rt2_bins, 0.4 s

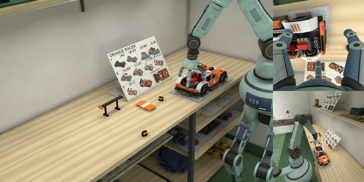R 185 -356 105, -8 -11 -99, 80 -60 0, 142, tips 0 -81 146, 70 40 146, -70 40 146. Base. Camera 1649 602 928, -65 -61 -45, -67 74 -5

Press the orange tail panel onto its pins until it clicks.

0 117 117 129 125 125 34 0 128 127 128 128 128 128 128 128 128 128 128 128
